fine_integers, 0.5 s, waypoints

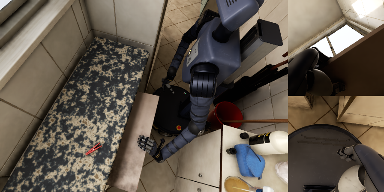R 125 -30 480, -57 44 -70, 63 -31 -71, 96, tips 15 -12 123, 21 106 124, 4 106 125, -13 107 122, -28 104 102. L 264 466 726, 96 -18 21, 23 7 -97, 11, tips 15 -26 125, 22 -53 124, 5 -52 123, -12 -50 120, -28 -54 109. Camera 295 610 1585, 2 -43 -90, -96 -26 10
12527,-3044,48036,-20488,-11962,3836,9600,1503,-1204,12307,2109,10570,12422,398,10637,12531,-1251,10673,12161,-2812,10438,10221,26450,46635,72582,-8915,12024,-13572,1134,1511,-2610,12491,2171,-5330,12412,483,-5158,12298,-1218,-4956,11972,-2780,-5376,10926

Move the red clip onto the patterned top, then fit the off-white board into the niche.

12490,-3092,48019,-20484,-11970,3818,9600,1492,-1200,12307,2112,10562,12425,393,10631,12533,-1256,10665,12164,-2816,10434,10224,32336,46953,70242,-9580,12154,-13642,0,1829,-7799,9692,1971,-4190,12007,494,-4653,11988,-1166,-4579,11781,-2717,-5257,10900
